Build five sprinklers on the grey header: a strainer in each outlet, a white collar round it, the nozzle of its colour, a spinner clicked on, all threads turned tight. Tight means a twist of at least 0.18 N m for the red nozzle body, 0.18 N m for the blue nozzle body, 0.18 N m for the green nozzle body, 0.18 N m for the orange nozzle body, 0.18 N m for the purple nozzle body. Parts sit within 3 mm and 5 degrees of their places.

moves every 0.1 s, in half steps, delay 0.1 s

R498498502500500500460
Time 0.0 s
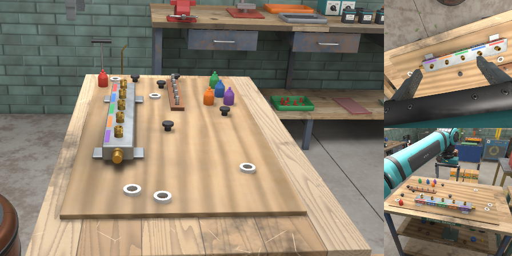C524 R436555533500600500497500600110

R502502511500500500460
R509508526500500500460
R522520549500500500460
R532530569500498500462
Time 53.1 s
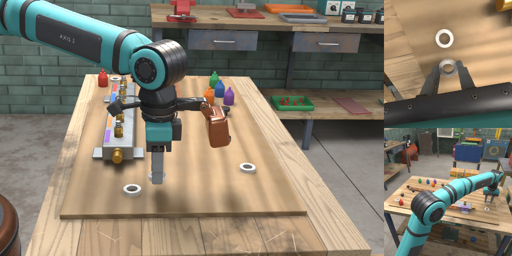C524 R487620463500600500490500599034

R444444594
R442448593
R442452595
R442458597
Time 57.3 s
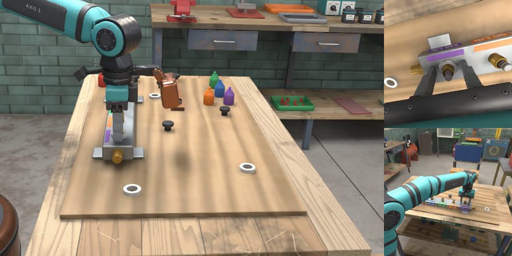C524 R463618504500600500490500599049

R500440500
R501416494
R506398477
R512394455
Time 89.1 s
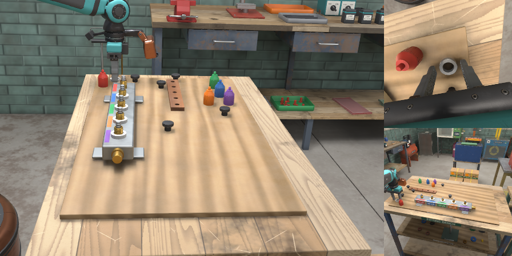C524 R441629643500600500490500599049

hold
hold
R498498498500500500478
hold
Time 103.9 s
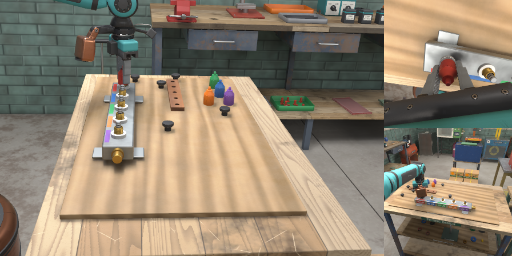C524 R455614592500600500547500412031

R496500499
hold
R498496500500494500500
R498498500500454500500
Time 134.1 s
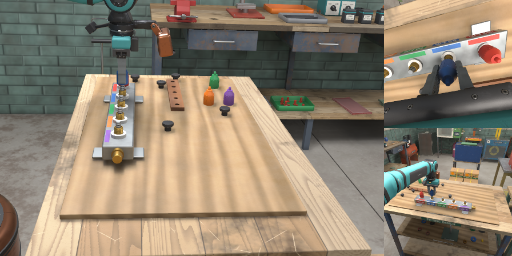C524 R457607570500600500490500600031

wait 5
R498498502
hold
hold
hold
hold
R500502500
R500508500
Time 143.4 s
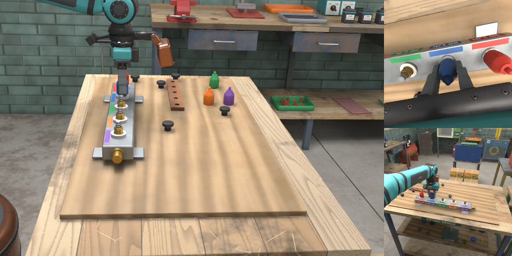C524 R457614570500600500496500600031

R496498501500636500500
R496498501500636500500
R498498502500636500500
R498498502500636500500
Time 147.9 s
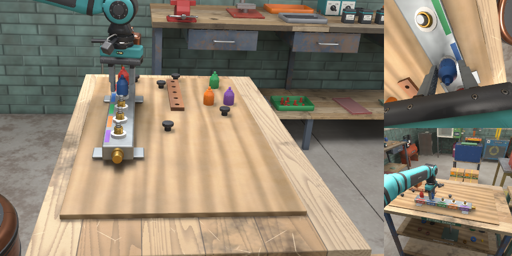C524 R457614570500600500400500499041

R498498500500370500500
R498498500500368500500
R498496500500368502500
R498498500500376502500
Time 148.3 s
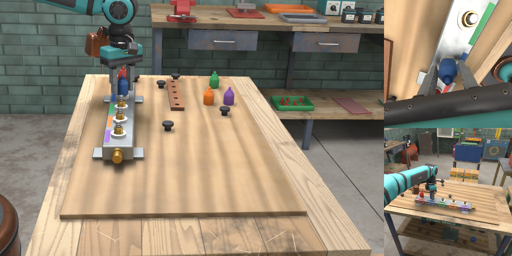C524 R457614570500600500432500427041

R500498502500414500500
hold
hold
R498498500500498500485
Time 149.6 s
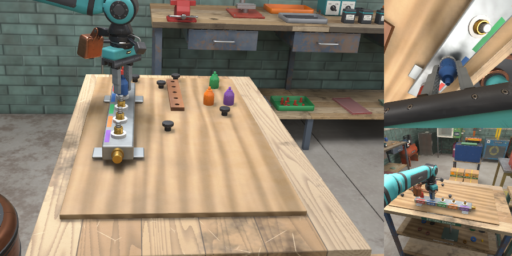C524 R457614570500600500435500424031

R498498500500634500500
R498498500500634500500
R498498500500632500500
R498498500500632500500
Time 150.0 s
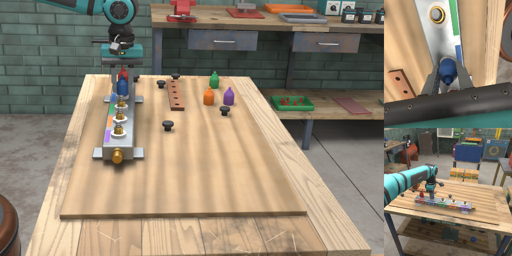C524 R457614570500600500400500496031

R498498500500634500500
R498498502500634500500
R498498502500634500500
R498498502500634500500
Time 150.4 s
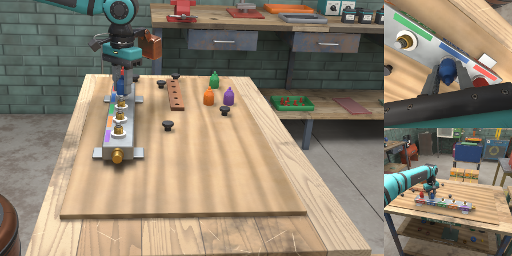C524 R457614570500600500429500570031

R498498502500634500500
R498498502500634500500
R498498502500634500500
R498498502500634500500
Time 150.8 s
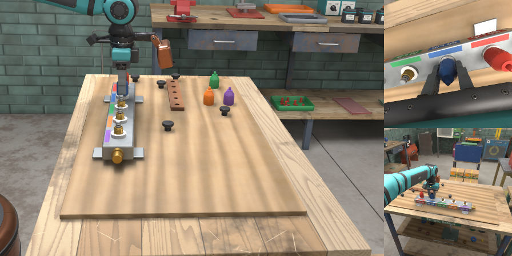C524 R457614570500600500513500599031

R498498502500634500500
R498498502500634500500
R498498502500634500500
R498498502500632500500
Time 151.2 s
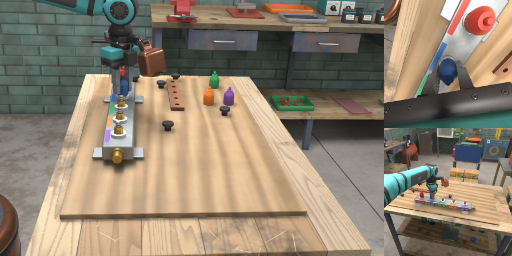C524 R457614570500600500575500566031

R498498502500632500500
R498498502500634500500
R498498502500634500500
R498498502500634500500
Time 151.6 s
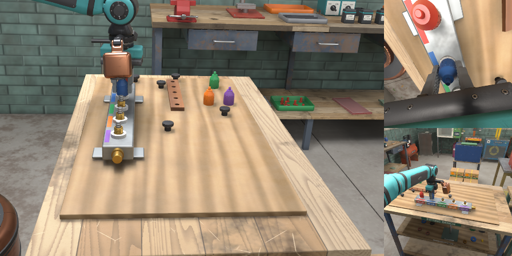C524 R457614570500600500599500490031

R498498502500634500500
R498498502500634500500
R498498502500626500500
R498498502500588500500
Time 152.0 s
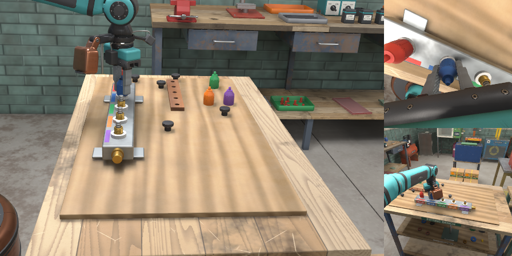C524 R457614570500600500552500414031

R498498502500544500500
hold
hold
hold
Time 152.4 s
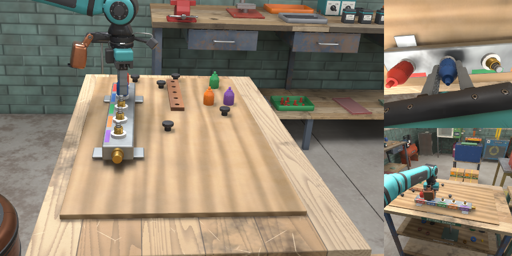C524 R457614570500600500525500403031

R498498502500500500510
hold
hold
hold
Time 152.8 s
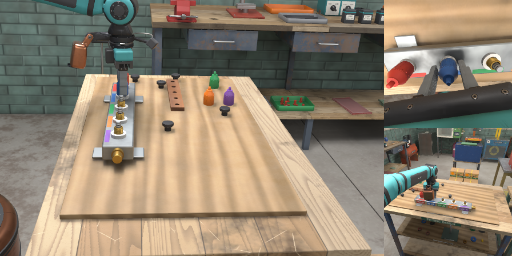C524 R457615570500600500525500403041

R498496500500492500500
R498496500500456500500
R498498500500414500500
R498498500500384500500
R498498500500374500500
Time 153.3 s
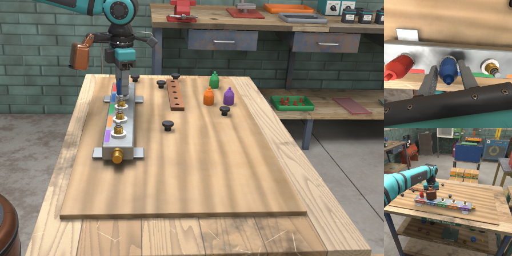C524 R457614570500600500546500411041

R498498500500374500500
R498498500500372500500
R498498500500372500500
R498498500500372498500
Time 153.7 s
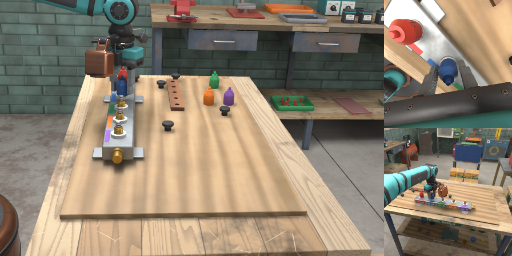C524 R457614570499600500595501469041

R498498500500374498500
R498498500500374498500
R498496502500374500500
R498496502500372500500
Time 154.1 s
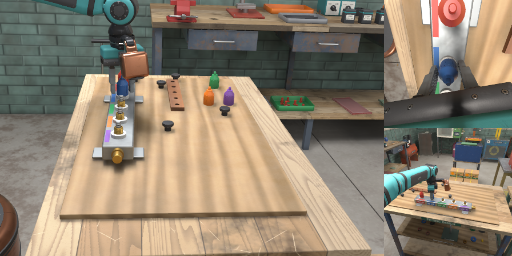C524 R457615570500600500589500545041

R498498500500372500500
R498498500500372498500
R498498500500372498500
R498498500502374500500
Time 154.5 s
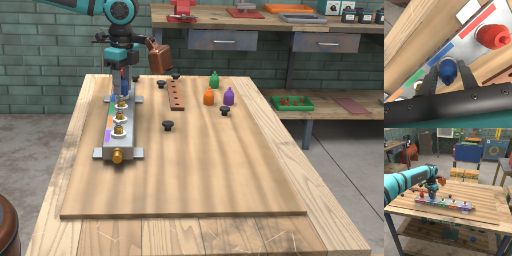C524 R457615570500600500531500595041

R498498500500374500500
R500498500500374500500
R498496500500372500500
R498496500502372500500
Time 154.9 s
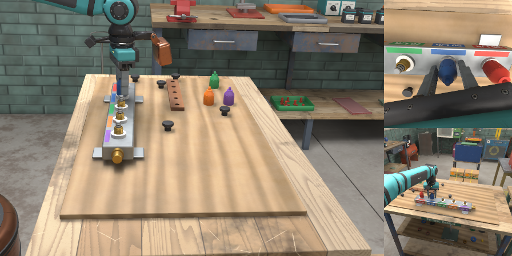C524 R457615570500600500456500590041

R498498500502372500500
R498498500502372500500
R498498500500374500500
R498498500500374500500
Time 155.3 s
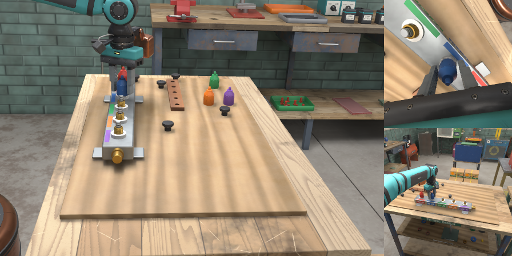C524 R457614570500600500402500522041

R498498502500374500500
R498498502500372500500
R498498500500372500500
R500498500500380500500
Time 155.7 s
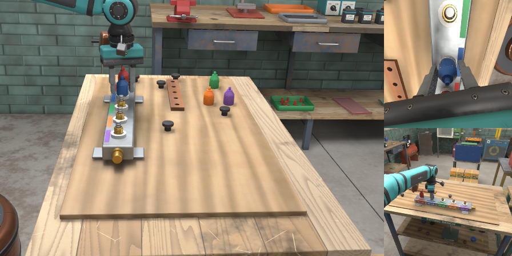C524 R457614570500600500410500456041

R500498500500416500500
hold
hold
R498498500498498500484
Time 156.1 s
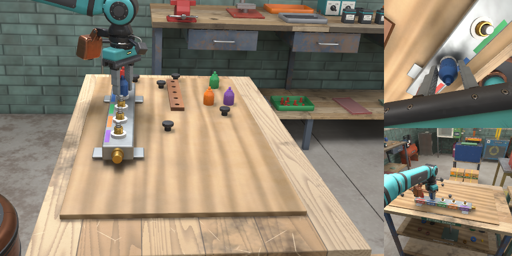C524 R457614570500600501448501414041

hold
R498498500500500500500
hold
R498496502500508500500
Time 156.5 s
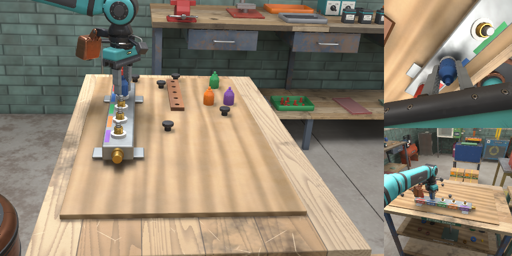C524 R457615570500600500449500414031

R498496502500544500500
R498498502500586500500
R498498502500618500500
R498498502500628500500
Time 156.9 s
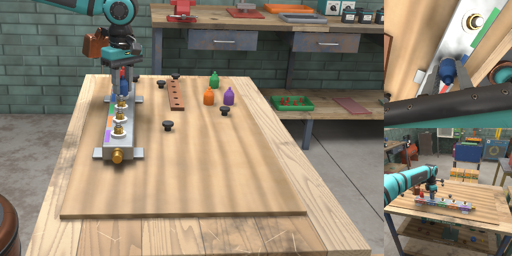C524 R457615570500600500418500443031

R498498502500628500500
R498498502500628500500
R498498502500628500500
R498498502500630500500
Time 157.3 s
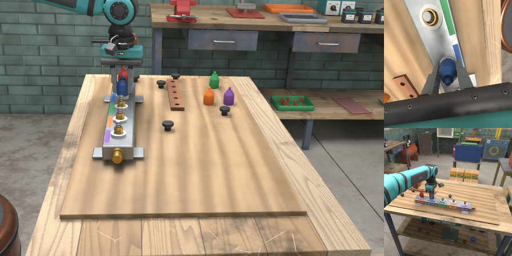C524 R457615570500600500402500518031

R498498502500630500500
R498498502500630500500
R498498502500628500500
R498498502500628500500
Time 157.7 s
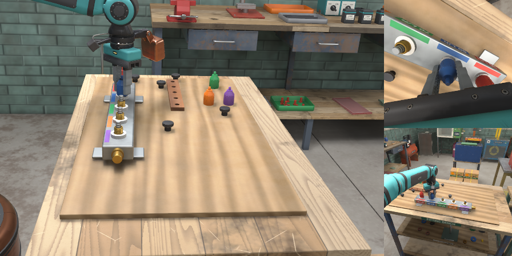C524 R457615570500600500436500577031

R498498502500628500500
R498496502500630500500
R498496502500630500500
R498496502500630500500
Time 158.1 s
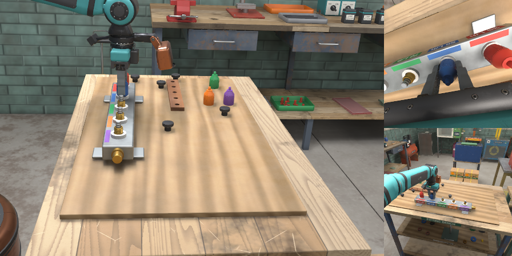C524 R457615570500600500510500599031

R498496502500628500500
R498496502500628500500
R498496502500628500500
R498496502500630500500
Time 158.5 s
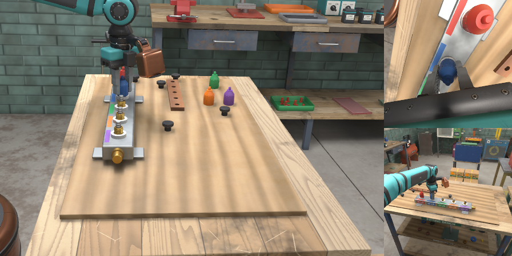C524 R457615570500600500584500555031

R498496502500630500500
R498496502500630500500
R498496502500628500500
R498496502500626500500
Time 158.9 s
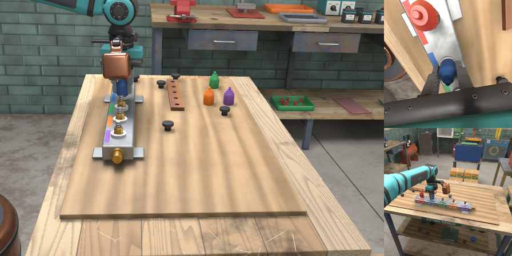C524 R457615570500600500599500488031

R498496502500614500500
R498496502500598500500
R498496502500576500500
R498496502500558500500
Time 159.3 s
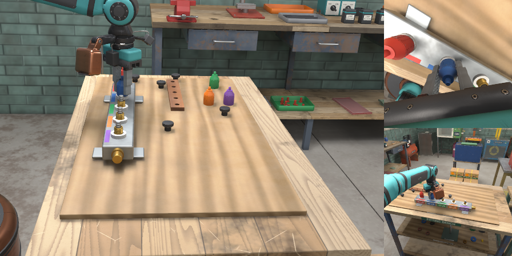C524 R457615570500600500570500429031

R498496500500542500500
R496496499500532500500
R496496499500520500500
hold
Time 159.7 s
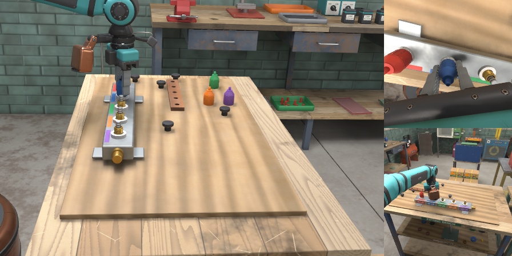C524 R457615570500600500551500414031

hold
hold
R498496502500502500514
hold
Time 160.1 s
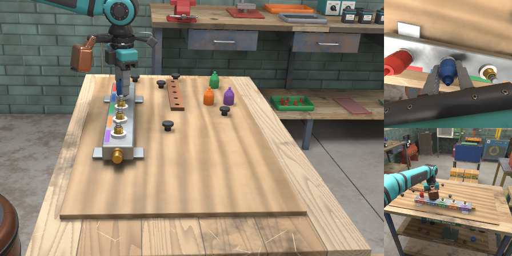C524 R457615570500600500549500413032

hold
R498500500
R500490502500494500500
R505474507500480500500
R520462522500462500500
